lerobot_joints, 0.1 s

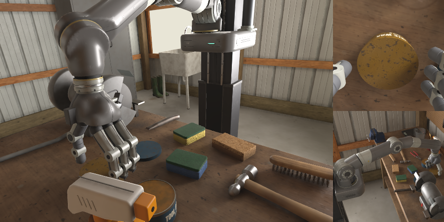R joints -12 77 0 39 -19 71 -110, 819 171 943, 7 2 -100, -21 98 1, 116, tips 0 -71 176, 30 68 178, 0 68 178, -30 68 178. Torso joints 913. Camera 1025 580 1235, -69 -62 -37, -65 76 -6
{"j1.pos": -12.4, "j2.pos": 76.5, "j3.pos": 0.3, "j4.pos": 38.7, "j5.pos": -19.5, "j6.pos": 71.3, "j7.pos": -109.6, "grip.pos": 76, "thumb_x.pos": 0.0, "thumb_y.pos": -70.8, "thumb_z.pos": 175.8, "index_x.pos": 30.3, "index_y.pos": 68.4, "index_z.pos": 178.1, "middle_x.pos": 0.0, "middle_y.pos": 68.4, "middle_z.pos": 178.1, "ring_x.pos": -30.3, "ring_y.pos": 68.4, "ring_z.pos": 178.1, "t1.pos": 912.6}

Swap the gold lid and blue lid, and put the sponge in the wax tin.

{"j1.pos": -12.3, "j2.pos": 77.5, "j3.pos": 0.5, "j4.pos": 38.5, "j5.pos": -19.2, "j6.pos": 70.0, "j7.pos": -109.2, "grip.pos": 76, "thumb_x.pos": 0.0, "thumb_y.pos": -70.3, "thumb_z.pos": 176.3, "index_x.pos": 30.3, "index_y.pos": 68.8, "index_z.pos": 178.0, "middle_x.pos": 0.0, "middle_y.pos": 68.8, "middle_z.pos": 178.0, "ring_x.pos": -30.3, "ring_y.pos": 68.8, "ring_z.pos": 178.0, "t1.pos": 912.7}
